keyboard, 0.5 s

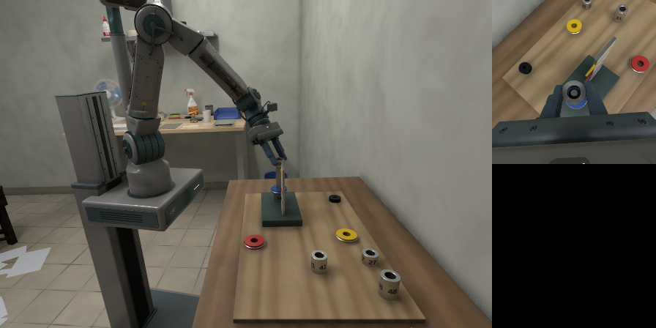R 92 286 852, 40 80 -44, -74 0 -67, 35. Camera 1328, -2 33 94, 100 5 0

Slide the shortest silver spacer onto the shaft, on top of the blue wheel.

> d1 f57 x10
